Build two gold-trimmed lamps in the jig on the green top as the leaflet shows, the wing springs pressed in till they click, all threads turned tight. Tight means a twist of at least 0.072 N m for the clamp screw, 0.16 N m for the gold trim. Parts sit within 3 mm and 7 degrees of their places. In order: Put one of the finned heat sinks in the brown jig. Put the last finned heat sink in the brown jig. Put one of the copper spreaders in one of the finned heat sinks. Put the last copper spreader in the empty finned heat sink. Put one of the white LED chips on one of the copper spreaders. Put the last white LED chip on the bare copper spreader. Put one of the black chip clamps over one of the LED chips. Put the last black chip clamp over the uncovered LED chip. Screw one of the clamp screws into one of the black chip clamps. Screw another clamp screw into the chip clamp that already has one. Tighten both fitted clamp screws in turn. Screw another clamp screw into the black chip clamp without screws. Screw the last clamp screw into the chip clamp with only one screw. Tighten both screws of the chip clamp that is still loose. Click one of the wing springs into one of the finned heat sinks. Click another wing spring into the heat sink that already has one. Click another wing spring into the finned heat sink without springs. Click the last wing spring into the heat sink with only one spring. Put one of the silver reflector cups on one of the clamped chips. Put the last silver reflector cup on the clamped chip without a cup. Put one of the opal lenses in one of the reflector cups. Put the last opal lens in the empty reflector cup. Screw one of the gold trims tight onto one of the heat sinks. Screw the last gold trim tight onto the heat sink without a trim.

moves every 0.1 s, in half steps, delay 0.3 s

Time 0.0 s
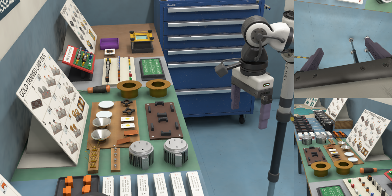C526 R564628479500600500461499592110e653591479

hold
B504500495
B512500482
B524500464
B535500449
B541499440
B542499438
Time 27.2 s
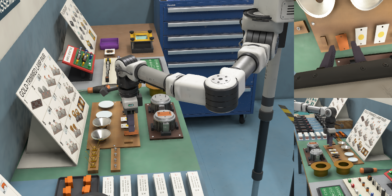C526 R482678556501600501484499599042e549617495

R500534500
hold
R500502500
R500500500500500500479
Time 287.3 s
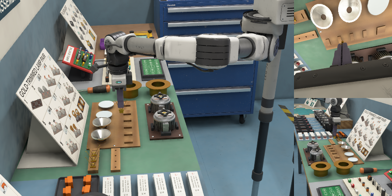C526 R477657565501600501494499600001e542588502

R561492589
R561496589
R561498589
R561502589
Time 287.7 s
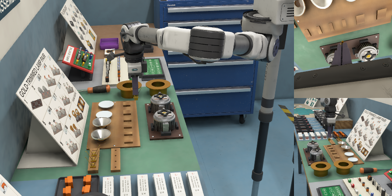C526 R491655586501600501494499600001e537584507

R560510587
R555524581
R545534568
R527540543
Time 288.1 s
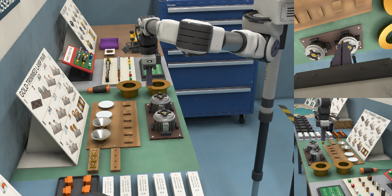C526 R502655603501600501494499600001e529582517

R512538517
R503522501
R500508500501500502500
hold
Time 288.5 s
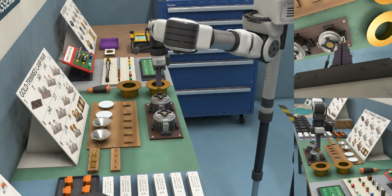C526 R509664612501600501494499600001e522585524

R500500500
hold
hold
R500506500
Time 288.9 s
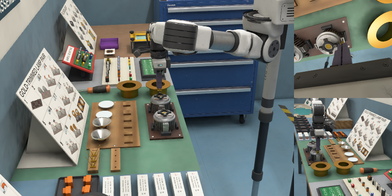C526 R509664612500600501494499600001e522585524

R500512500
R500514500
R500512500
R500512500
R500514500
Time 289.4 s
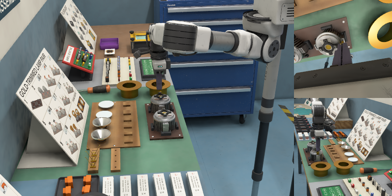C526 R509666612500600501494499600001e522586524

R500514500
R500514500
R500514500
R500516500
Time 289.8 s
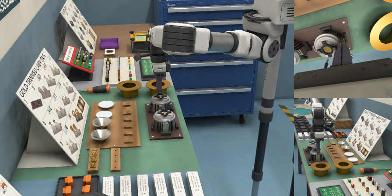C526 R509669612500600501494499600001e521587525

hold
R501516497
hold
hold
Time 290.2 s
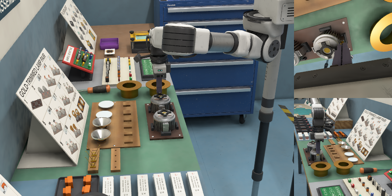C526 R509669613500600501494499600001e521588525

R501510497
R501506497
R502500499
R502496499
R500494500
hold
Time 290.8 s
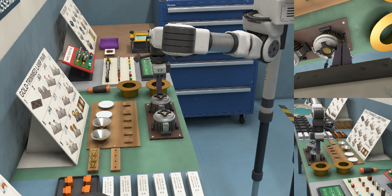C526 R509669612501600501494499600001e521588525

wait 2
R500500500500502500511
R500502500
R500502500500500500500
hold
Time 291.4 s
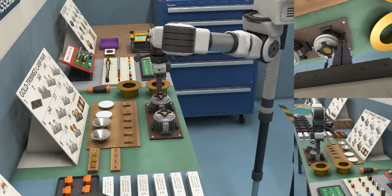C526 R509669612501600501494499600001e521587525

hold
hold
hold
hold
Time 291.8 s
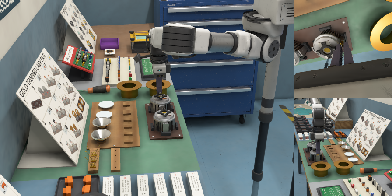C526 R509669612501600501494499600012e521588525

hold
hold
R500478500
R499454498
R493438488
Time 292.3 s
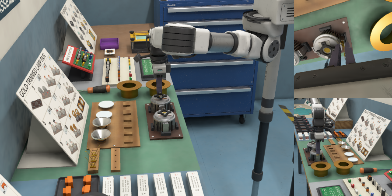C526 R509669612501600501494499600012e521588525

R484438472
R466454447
R453474422
R445492410
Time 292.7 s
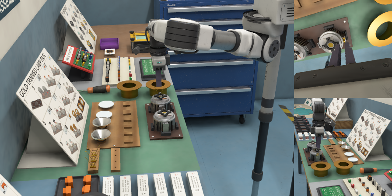C526 R507658610500600501494499600012e525582521

R444502407e546506449
R442508407
R442510407
R443512409
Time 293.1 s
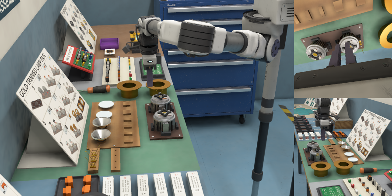C526 R497655592501600502495498600012e535583510

R443514409
R443518409
R443518409
R445520409
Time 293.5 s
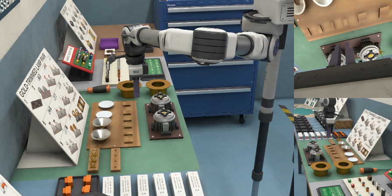C526 R484657573501600502495498600012e542586503

R445520409
R444522411
R444524411
R444524411
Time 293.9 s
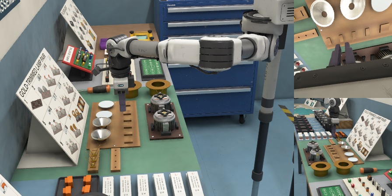C526 R472661553501600502494499600012e545591499

R444526411498498501500
R448526416
R453526422
R462522443
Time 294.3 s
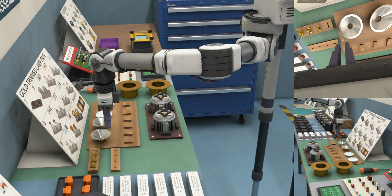C526 R460666534501600501494499600012e543597499

R475518463
R488510481
hold
hold
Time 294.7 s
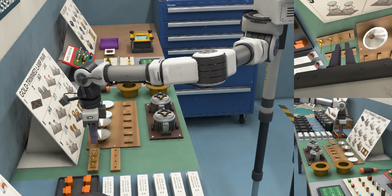C526 R453671521501600501494499600012e540601501

hold
hold
R501506502
R501514502
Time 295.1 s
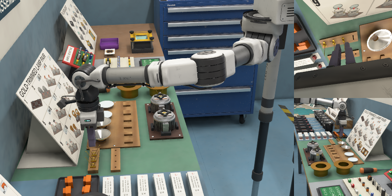C526 R452672520501600501494499600012e540601501

R501526502
R501532502
R500528500
R500518500
R500510500
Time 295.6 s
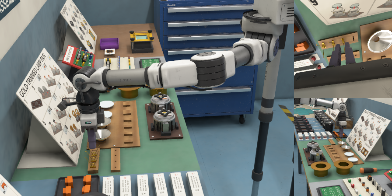C526 R452676521501600501493499600012e540604501

hold
hold
R500500500500500500488
hold
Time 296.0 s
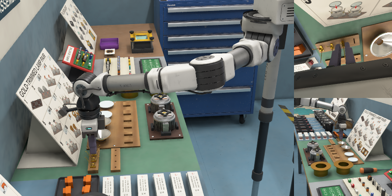C526 R452679521501600501494499600012e539605501

hold
hold
hold
hold
R500486500
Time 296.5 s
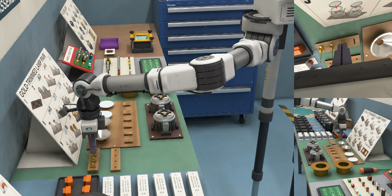C526 R452679521501600501494499600001e539605501

R502474504
R514470518
R531474537
R549476557
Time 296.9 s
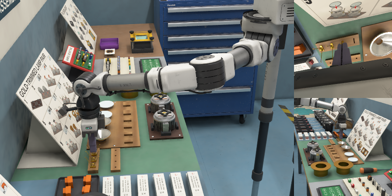C526 R452676521500600501493499600001e540604501

R563478573
R568480581
R570482585
R572484584
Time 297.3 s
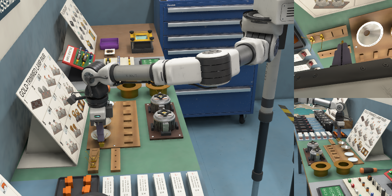C526 R464671534500600500494500600001e545599498

R573484586
R571486587
R571488587
R571488587
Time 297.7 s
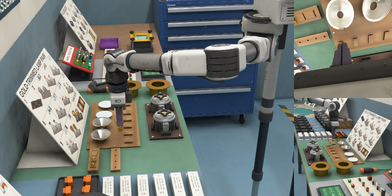C526 R479667552500600500494500600001e548594496

R572488584
R573490586
R570490585
R567492582502502499500
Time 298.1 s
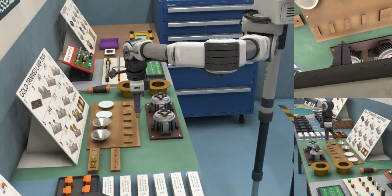C526 R494665570500600500493500600001e547590498

R562496576
R549500557
R532502538
R515502520
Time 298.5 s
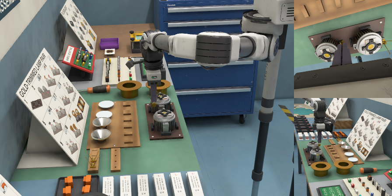C526 R506663585500600501494499600001e541587503

hold
hold
R500500500
hold
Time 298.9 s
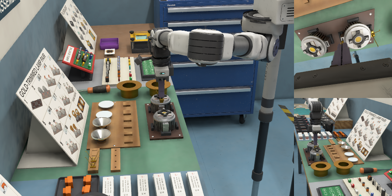C526 R510664590500600501494499600001e538587505

hold
R500510500
R499518498
R499518498
R500512500
R500512500
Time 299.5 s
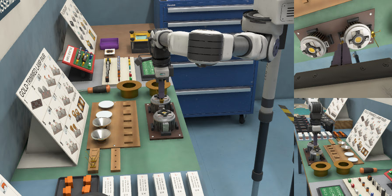C526 R510666590501600501494499600001e538588505

R500514500
R500514500
R500512500
R500514500
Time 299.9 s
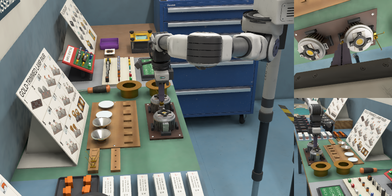C526 R510669590501600501494499600001e537589505

R500520500
hold
hold
R500512500
